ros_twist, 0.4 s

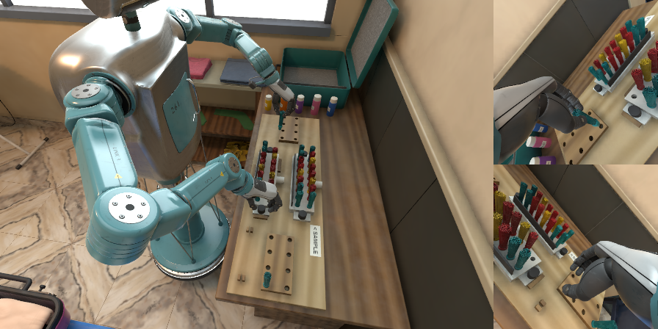R 420 -207 955, 0 0 -100, 97 22 0, 32, tips 15 23 124, 22 70 125, 4 70 126. L 441 235 979, 0 0 -100, -98 20 0, 12, tips 15 -32 124, 21 -58 125, 4 -60 125. Base. Camera 454 -644 1628, -12 66 -74, 98 17 -1

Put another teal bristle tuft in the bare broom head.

right_twist: {linear: {x: 0.049, y: -0.220, z: -0.008}, angular: {x: 0.00, y: 0.00, z: 0.00}}
right_gripper: {position: 0.032}
right_thumb: {thumb_x: 0.000, thumb_y: 0.000, thumb_z: 0.000}
right_index: {index_x: 0.000, index_y: 0.000, index_z: 0.000}
right_middle: {middle_x: 0.000, middle_y: 0.000, middle_z: 0.000}
left_twist: {linear: {x: -0.013, y: -0.219, z: 0.000}, angular: {x: 0.00, y: 0.00, z: 0.00}}
left_gripper: {position: 0.001}
left_thumb: {thumb_x: -0.001, thumb_y: 0.008, thumb_z: 0.005}
left_index: {index_x: 0.001, index_y: -0.007, index_z: 0.003}
left_middle: {middle_x: 0.001, middle_y: -0.002, middle_z: 0.002}
cmd_vel: {linear: {x: 0.000, y: 0.000}, angular: {z: 0.000}}
